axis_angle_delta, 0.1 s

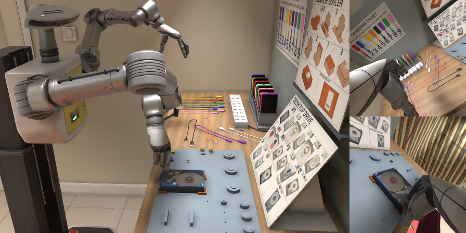R 465 -127 52, 1 -4 -100, 29 -96 4, 12, tips 16 31 123, 18 71 124, 6 47 80, -11 43 71. L 451 419 335, 0 0 -100, -100 0 0, 104, tips 9 10 133, 25 -112 135, 6 -113 135, -11 -113 131. Base. Camera 605 -1133 662, -9 92 -38, 100 9 -2

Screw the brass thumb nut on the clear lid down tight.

right position: 0.1 0.0 0.0; rotation: 0.00 0.00 1.00 31.5; gripper: 1.2; thumb: 0.0 0.0 0.0; index: 0.0 0.0 0.0; middle: 0.0 0.0 0.0; ring: 0.0 0.0 0.0
left position: 0.0 0.0 0.0; rotation: 0.69 -0.68 0.25 0.1
base: 0.0 0.0 0.0
